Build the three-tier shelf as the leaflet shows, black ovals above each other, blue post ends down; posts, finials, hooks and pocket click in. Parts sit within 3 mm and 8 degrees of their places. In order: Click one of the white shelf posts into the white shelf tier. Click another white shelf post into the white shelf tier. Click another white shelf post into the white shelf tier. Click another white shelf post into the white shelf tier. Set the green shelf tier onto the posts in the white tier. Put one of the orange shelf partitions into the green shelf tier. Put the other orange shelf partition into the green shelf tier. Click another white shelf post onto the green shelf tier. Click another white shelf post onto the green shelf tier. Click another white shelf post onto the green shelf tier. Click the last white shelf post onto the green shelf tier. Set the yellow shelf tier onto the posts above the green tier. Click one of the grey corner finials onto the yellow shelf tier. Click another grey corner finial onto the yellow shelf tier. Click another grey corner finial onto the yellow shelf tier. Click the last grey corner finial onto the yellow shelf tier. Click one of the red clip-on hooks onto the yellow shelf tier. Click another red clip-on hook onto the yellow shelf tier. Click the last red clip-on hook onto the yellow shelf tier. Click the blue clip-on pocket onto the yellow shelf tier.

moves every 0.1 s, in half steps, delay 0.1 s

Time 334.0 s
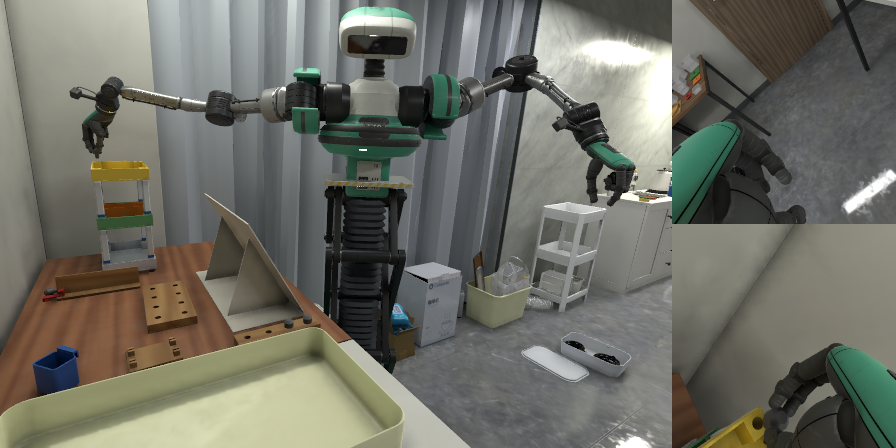C515 R297525565500600500412500548014t515531624i523560625m506561625r490543556l478542551e402488572 L660534466500600500459500591011t515472624i516435625m506457574r490459566l479461560e645451565

hold
R498502496502500500500
R496508494504500502500
R496512494504500502500
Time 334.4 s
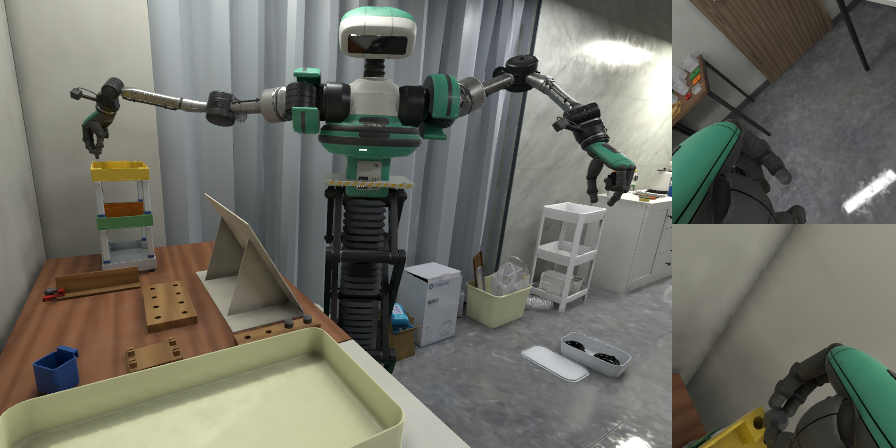C515 R297525565500600500412500548014t515531624i523560625m506561625r490543556l478542551e402488572 L660534466500600500459500591011t515472624i516435625m506457574r490459566l479461560e645451565

R500514498
R500514498
R500514500
R500508500
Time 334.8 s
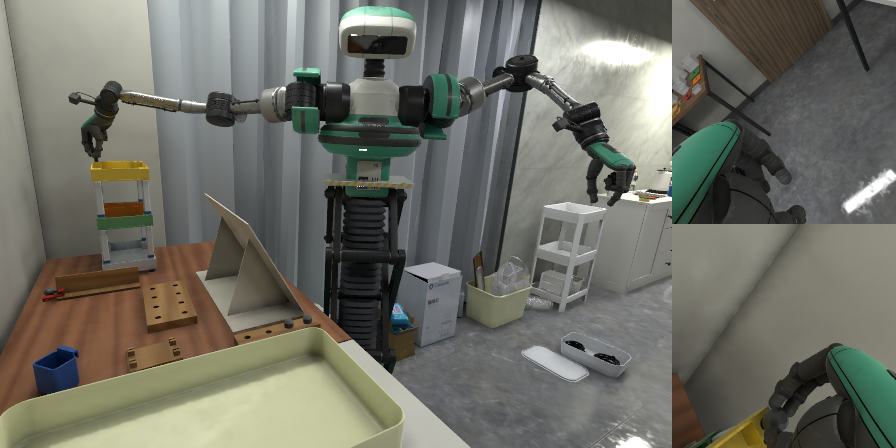C515 R297528564499600502412498548014t515531624i523560625m506561625r490543556l478542551e402489572 L660534466500600500459500591011t515472624i516435625m506457574r490459566l479461560e645451565

hold
hold
R500510500t502519493i499490496m500491496
R500520500t503530488i498484494m499486494r500500501
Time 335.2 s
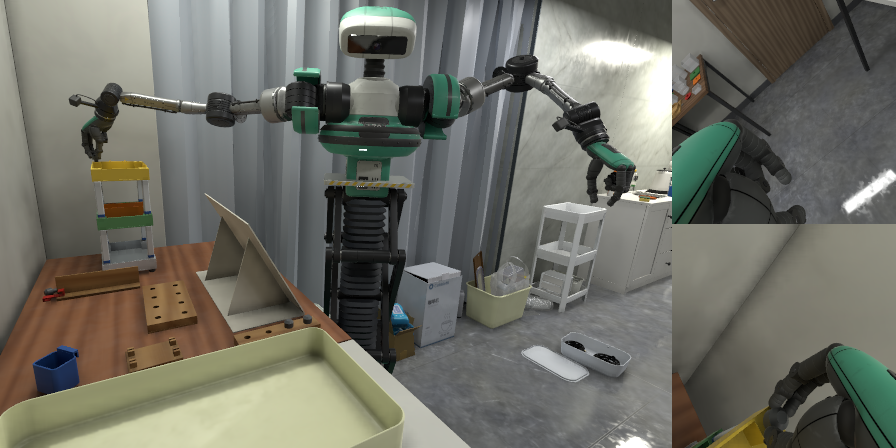C515 R297529564499600502412498548014t515531624i523560625m506561625r490543556l478542551e402489572 L660534466500600500459500591011t515472624i516435625m506457574r490459566l479461560e645451565

R500526500t504533485i497483493m499484493
R500526500t504530487m499485493r499500500
R500526502500500498500t504531486m499484493r500500499
Rt505533485m499483492
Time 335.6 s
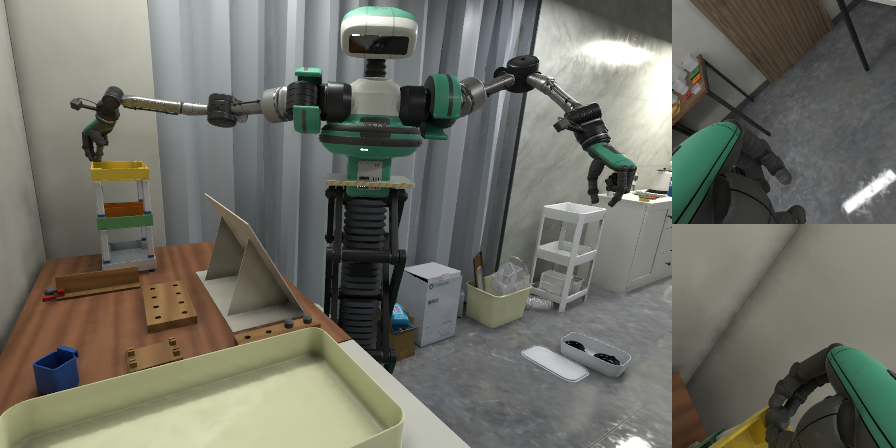C515 R297532564498600502412497547013t514533623i523560625m506562625r490543556l478542551e402490572 L661535466500600500459500591011t515472624i516435625m506457574r490459566l479461560e645451565

hold
hold
hold
R496512504
R496502504
